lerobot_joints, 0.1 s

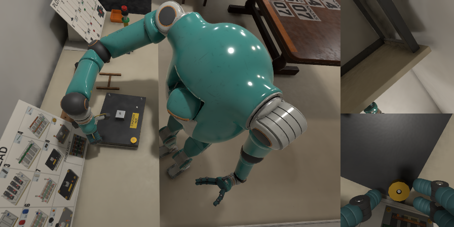R joints 60 39 -45 102 -117 104 161, 445 -131 839, 0 0 -100, 15 99 0, 35, tips 0 -26 145, 12 26 147, -12 25 147. L joints -11 4 36 25 -42 104 -107, 102 323 610, 97 -19 14, 7 81 58, 126, tips 0 75 145, 12 -74 147, -12 -74 147. Torso joints 469. Base. Camera 398 233 1544, -35 -36 -86, -84 53 12
{"right_j1.pos": 59.7, "right_j2.pos": 39.3, "right_j3.pos": -45.4, "right_j4.pos": 102.5, "right_j5.pos": -117.3, "right_j6.pos": 103.6, "right_j7.pos": 160.7, "right_grip.pos": 28, "right_thumb_x.pos": 0.0, "right_thumb_y.pos": -26.4, "right_thumb_z.pos": 145.4, "right_index_x.pos": 11.5, "right_index_y.pos": 25.6, "right_index_z.pos": 146.6, "right_middle_x.pos": -11.5, "right_middle_y.pos": 25.4, "right_middle_z.pos": 146.7, "left_j1.pos": -11.3, "left_j2.pos": 4.4, "left_j3.pos": 35.8, "left_j4.pos": 24.8, "left_j5.pos": -41.8, "left_j6.pos": 103.6, "left_j7.pos": -107.2, "left_grip.pos": 100, "left_thumb_x.pos": 0.0, "left_thumb_y.pos": 75.1, "left_thumb_z.pos": 145.4, "left_index_x.pos": 11.5, "left_index_y.pos": -74.1, "left_index_z.pos": 146.5, "left_middle_x.pos": -11.5, "left_middle_y.pos": -74.1, "left_middle_z.pos": 146.5, "t1.pos": 469.5, "forward.pos": 0.0, "left.pos": 0.0, "turn_left.pos": 0.0}

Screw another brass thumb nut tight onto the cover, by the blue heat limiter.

{"right_j1.pos": 61.8, "right_j2.pos": 40.7, "right_j3.pos": -46.9, "right_j4.pos": 103.1, "right_j5.pos": -114.9, "right_j6.pos": 103.0, "right_j7.pos": 147.6, "right_grip.pos": 28, "right_thumb_x.pos": 0.0, "right_thumb_y.pos": -26.2, "right_thumb_z.pos": 145.5, "right_index_x.pos": 11.5, "right_index_y.pos": 25.0, "right_index_z.pos": 146.4, "right_middle_x.pos": -11.5, "right_middle_y.pos": 25.8, "right_middle_z.pos": 146.5, "left_j1.pos": -11.2, "left_j2.pos": 4.4, "left_j3.pos": 35.8, "left_j4.pos": 24.8, "left_j5.pos": -41.8, "left_j6.pos": 103.6, "left_j7.pos": -107.2, "left_grip.pos": 100, "left_thumb_x.pos": 0.0, "left_thumb_y.pos": 75.1, "left_thumb_z.pos": 145.4, "left_index_x.pos": 11.5, "left_index_y.pos": -74.1, "left_index_z.pos": 146.5, "left_middle_x.pos": -11.5, "left_middle_y.pos": -74.1, "left_middle_z.pos": 146.5, "t1.pos": 469.5, "forward.pos": 0.0, "left.pos": 0.0, "turn_left.pos": 0.0}
